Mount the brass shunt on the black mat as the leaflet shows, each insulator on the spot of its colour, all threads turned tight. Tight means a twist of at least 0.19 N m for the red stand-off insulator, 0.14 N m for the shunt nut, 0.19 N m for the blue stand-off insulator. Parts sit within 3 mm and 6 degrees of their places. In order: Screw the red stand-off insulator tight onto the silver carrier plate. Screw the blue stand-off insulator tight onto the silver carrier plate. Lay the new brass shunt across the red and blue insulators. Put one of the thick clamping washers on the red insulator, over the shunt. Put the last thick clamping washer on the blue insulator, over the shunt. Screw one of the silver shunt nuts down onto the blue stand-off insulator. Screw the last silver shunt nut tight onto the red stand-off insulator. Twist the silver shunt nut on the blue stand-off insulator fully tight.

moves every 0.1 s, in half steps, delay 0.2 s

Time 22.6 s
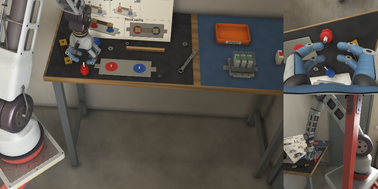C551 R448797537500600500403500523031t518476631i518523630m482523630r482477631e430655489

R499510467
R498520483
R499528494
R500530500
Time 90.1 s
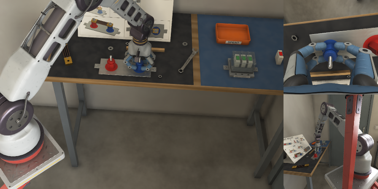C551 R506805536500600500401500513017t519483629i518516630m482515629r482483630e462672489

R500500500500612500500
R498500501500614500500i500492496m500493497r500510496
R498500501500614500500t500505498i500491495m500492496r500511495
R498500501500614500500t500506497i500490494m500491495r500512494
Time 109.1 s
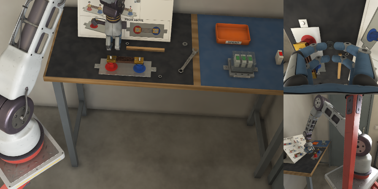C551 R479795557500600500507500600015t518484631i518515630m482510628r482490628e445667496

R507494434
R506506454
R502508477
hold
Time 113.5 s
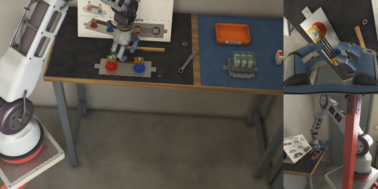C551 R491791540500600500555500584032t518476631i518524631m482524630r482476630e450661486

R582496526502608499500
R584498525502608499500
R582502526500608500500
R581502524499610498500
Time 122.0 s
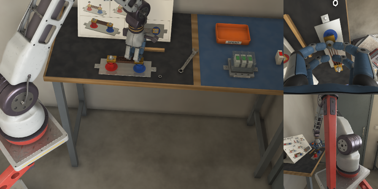C551 R502790537500600500470500405015t518482631i518513631m482510630r482490630e456657493

R500508500
R500508500
R500506500
Ri500496498r500501500
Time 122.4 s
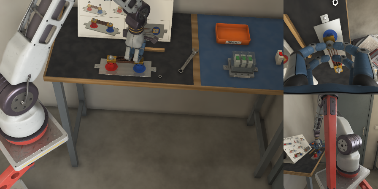C551 R502791537500600500470500405015t518482631i518513631m482510630r482490630e457658493

Rm500499500
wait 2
R500506500i500497498
R500512500m500501500r500499500
R500514500
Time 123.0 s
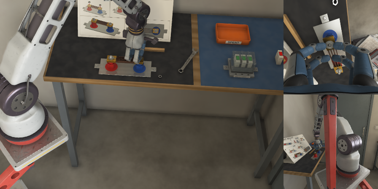C551 R502792537500600500470500405015t518482631i518513631m482510630r482490630e457658493

R500512500t500501499i500498499
Rt500501500i500499500m500499500r500501500
Rt500499500i500501500m500499500r500501500
Rm500501500r500499500
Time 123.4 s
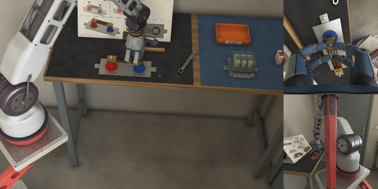C551 R502794537500600500470500405015t518482631i518513631m482510630r482490630e458659494

Rt500498500i500501500
Rt500498500i500502500m500502500r500498500
Rt500497500i500504500m500506500r500493500
Rt500495499i500507499m500510500r500490500
Rt500497499m500510500r500491500
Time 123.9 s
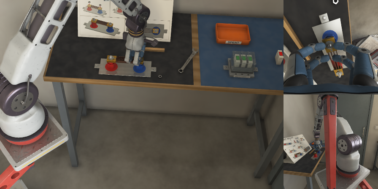C551 R502795537500600500470500405018t518480631i518515631m482511630r482489630e458659494

hold
Rt500501500i500502500
hold
Rr500499500
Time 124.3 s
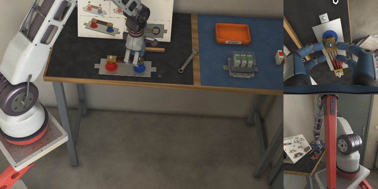C551 R502795537500600500470500405028t518477630i518521630m482521630r482480630e458659494

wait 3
R504490498500476500500t500504500i500497500m500497500r500503500
R511480495500450500500t500503499i500497499m500497499r500503499
R524476490500422500500t500501500i500499500m500499500r500501500
R537478484500404500500i500499500m500499500r500501500
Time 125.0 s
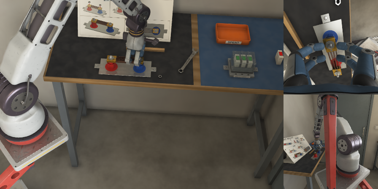C551 R502794536500600500481500402025t518479630i518520630m482521630r482479630e458659494

R544484480500394500500t500502499i500496499m500496499r500504499
R546490480500392500500t500499500i500500501m500500501r500500501
R547498479500392500500t500502499i500497499m500497499r500503499
R547500479500392500500t500500501i500501501m500501501r500499501
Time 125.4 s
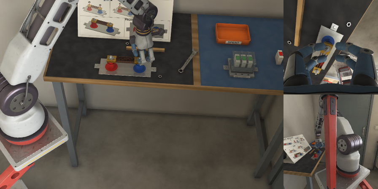C551 R510789533500600500546500411021t518481630i518518630m482518630r482482630e459658491

R549506478500392500500
R547510479500392500500i500502501
R546516480500392500500
R544518480500392500500
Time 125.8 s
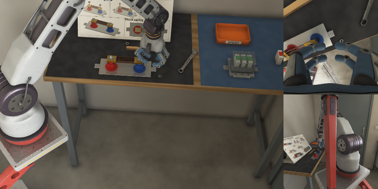C551 R520790528500600500595500469021t518481630i518518631m482519631r482482630e464660488

R540526482500392500500
R536532482500394500500
R527536487499402498500
R518534491499414498500
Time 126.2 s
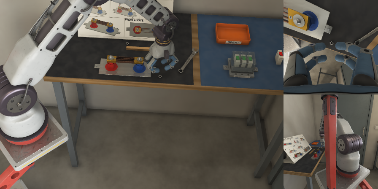C551 R529794524499600500590500543022t518481631i518519631m482519631r482481631e471665487

R509528496500432500500
R504522498500450500500
R500512500500472500500
hold
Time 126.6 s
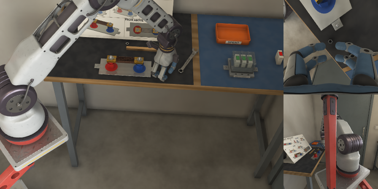C551 R532801523500600500553500585022t518481631i518519631m482519631r482481631e476670488

R500500500
hold
hold
R502504504500478500500
R505508506500458500500
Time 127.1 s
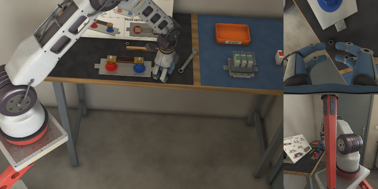C551 R532802523500600500546500589022t518481631i518519631m482519631r482481631e476671488

R506516508500454500500
R504520507500464500500
R502524504500480500500
R500522500
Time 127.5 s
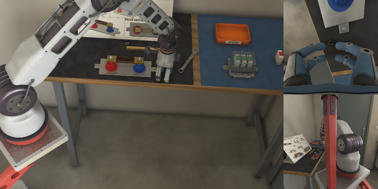C551 R533804524500600500522500598022t518481631i518519631m482519631r482481631e477672489

R502516499
R500510500
R500506500
R500504500t500502500i500498500m500498500r500502500
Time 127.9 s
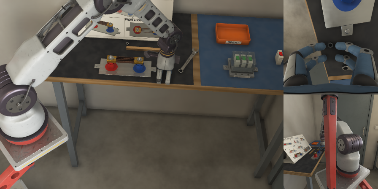C551 R533808524500600500517500599022t518481631i518519631m482519631r482481631e479675490

Rt500506500i500495500m500495500r500505500
Ri500495500m500495500
R500500500i500495500m500495500r500505500
Rt500503500i500495500m500495500r500505500
